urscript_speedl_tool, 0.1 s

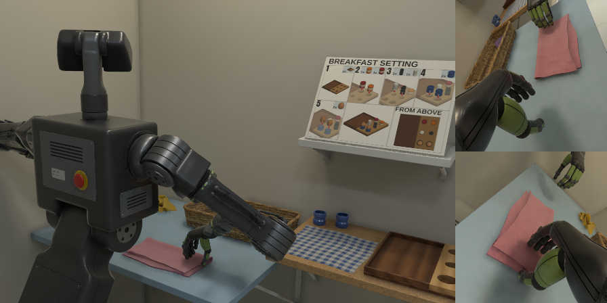R -88 674 1335, -11 99 7, -84 -13 53, 46, tips 15 16 124, 21 77 125, 4 77 125, -13 78 121, -28 80 109. L -401 620 1543, 9 100 -1, -99 9 12, 46, tips 15 -16 124, 21 -77 125, 4 -77 125, -12 -78 121, -28 -79 110. Base. Camera 707, 1 23 97, 100 -2 0

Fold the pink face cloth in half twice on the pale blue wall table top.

speedl(in_tool([0.000, 0.000, 0.000, 0.00, 0.00, 0.00]), a=5) # right
rq_move(133) # right
set_thumb([0.000, 0.000, 0.000]) # right
set_index([0.000, 0.000, 0.000]) # right
set_middle([0.000, 0.000, 0.000]) # right
set_ring([0.000, 0.000, 0.000]) # right
set_little([0.000, 0.000, 0.000]) # right
speedl(in_tool([0.000, 0.000, 0.000, 0.00, 0.00, 0.00]), a=5) # left
rq_move(134) # left
set_thumb([0.000, 0.000, 0.000]) # left
set_index([0.000, 0.000, 0.000]) # left
set_middle([0.000, 0.000, 0.000]) # left
set_ring([0.000, 0.000, 0.000]) # left
set_little([0.000, 0.000, 0.000]) # left
set_base([0.000, 0.000, 0.00])
